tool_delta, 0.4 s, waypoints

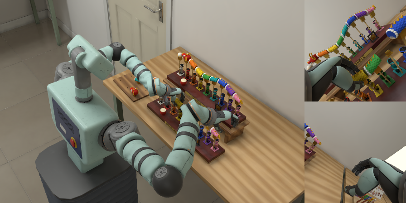R 266 1018 983, 33 94 10, 90 -34 28, 39, tips 12 14 104, 20 65 105, 6 65 105. L 110 1234 1365, 20 98 8, -77 21 -60, 21, tips 13 -22 104, 21 -55 105, 5 -56 105. Base. Camera 1381, -1 67 74, 100 2 0

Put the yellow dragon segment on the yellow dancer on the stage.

R501500500500500500499t500500500i500499500m500500500 L500501489500500500507t500504500i500496500m500497500 B500500500
